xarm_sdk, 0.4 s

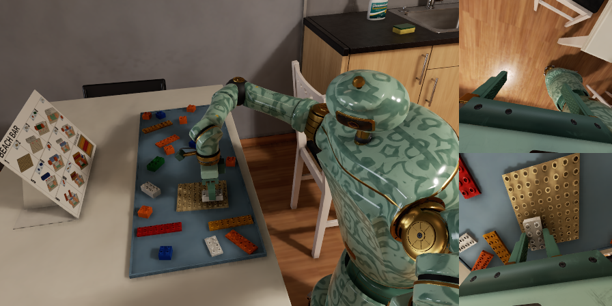R 517 -239 49, -1 0 -100, -19 -98 0, 30. L 351 432 195, 0 0 -100, 0 -100 0, 110. Base. Camera 657 638 792, -19 -81 -56, -97 26 -5
right.set_servo_cartesian([517.0, -238.9, 48.9, -179.9, 0.4, -10.9])
right.set_gripper_position(235)
left.set_servo_cartesian([351.4, 432.5, 194.7, 180.0, 0.1, 0.0])
left.set_gripper_position(850)
base.move(0.0, 0.0, 0.0)

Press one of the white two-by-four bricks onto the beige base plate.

right.set_servo_cartesian([516.3, -239.1, 46.8, -179.9, 0.4, -10.9])
right.set_gripper_position(159)
left.set_servo_cartesian([351.2, 432.6, 194.8, 180.0, 0.0, 0.0])
base.move(0.1, -0.1, 0.0)
